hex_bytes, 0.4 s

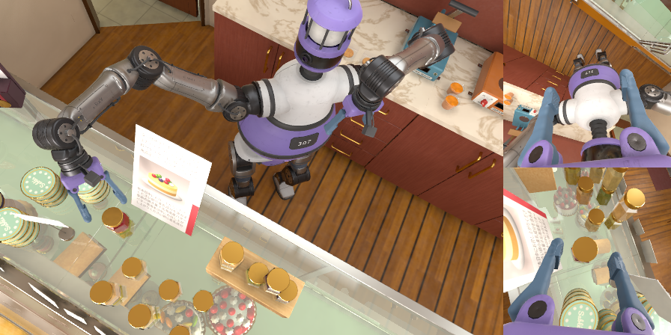R -281 863 238, 34 77 -54, -85 0 -53, 75. L 339 799 467, 0 100 0, -96 0 -28, 100. Camera 2248, 9 92 38, 100 -10 0

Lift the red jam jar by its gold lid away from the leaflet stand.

7937FD98480080080046D800800800800800800000
